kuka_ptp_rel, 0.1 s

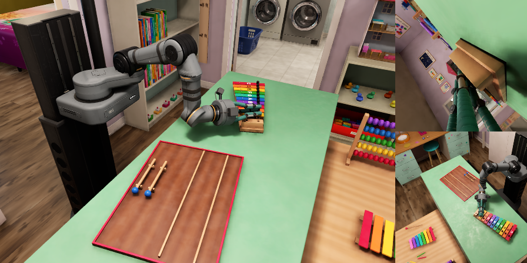R joints -54 65 60 115 88 93 -114, 646 298 63, 60 78 -17, -10 -14 -99, 15. Torso joints 704. Base. Camera 875 -711 665, -36 73 -58, 89 46 2

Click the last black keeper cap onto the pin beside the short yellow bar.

PTP_REL {A1 0.00, A2 -0.03, A3 0.23, A4 -0.10, A5 0.10, A6 -0.01, A7 -0.06}
GRIP(8.2)
